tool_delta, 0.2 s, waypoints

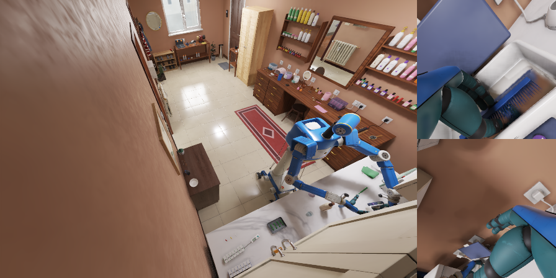R 1115 1224 289, 97 1 25, 23 31 -92, 96, tips 15 -12 123, 21 106 124, 4 106 125. L 1547 1533 300, 0 100 0, -11 0 99, 26, tips 15 -25 124, 21 -66 125, 4 -67 125. Base. Camera 1570, -5 77 63, 100 6 0

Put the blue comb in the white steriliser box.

R500500500500500500500 L500500500500500500506t500502500i500495500m500496500
